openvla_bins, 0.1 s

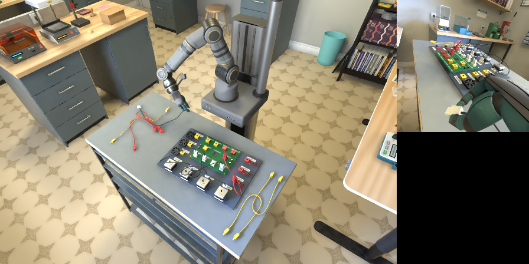R -54 -120 1256, 55 55 63, 4 73 -68, 6, tips 13 25 104, 13 50 105, 6 37 54. Base. Camera 1758, -5 -68 -73

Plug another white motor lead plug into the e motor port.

127 127 128 128 128 128 0 129 131 127 129 126 127 128 128 128 128 128 128
